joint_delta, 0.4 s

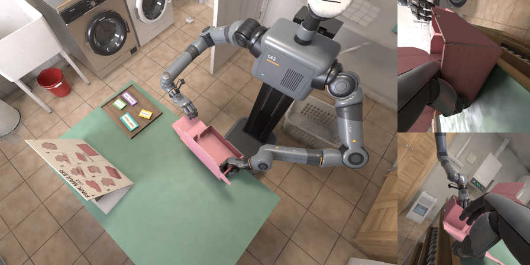R joints -18 54 7 98 129 -78 -91, 373 -313 66, 11 59 -80, 22 77 60, 46, tips 17 15 123, 26 78 125, 6 78 124, -15 78 121. L joints 33 51 -71 110 25 -25 -27, 526 37 29, 65 -4 -76, 11 99 4, 4, tips 13 -40 122, 25 -60 123, 6 -61 124, -14 -61 121. Torso joints 756. Base. Camera 834 98 1124, -33 -26 -91, -61 79 -1

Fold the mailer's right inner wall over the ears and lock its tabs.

R476601518720437643697499t500501500i500500500m500500501r500501500 L504488489476511504495496t508473487i499512496m500507497r500503499 T502 B500500500
